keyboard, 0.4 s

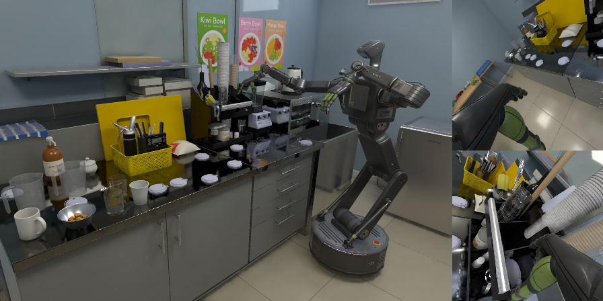R 153 369 2283, -12 99 9, -99 -12 -2, 65, tips 15 -8 124, 15 102 125, 6 43 74, -10 40 66, -22 39 59. L 551 317 1572, 0 100 0, 96 0 27, 96, tips 15 12 123, 21 -106 124, 4 -106 125, -13 -107 122, -28 -104 102. Base. Camera 707, 1 33 94, 100 -2 0

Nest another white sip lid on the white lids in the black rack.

R> d54 f5 s57 q1 j9 L> w1
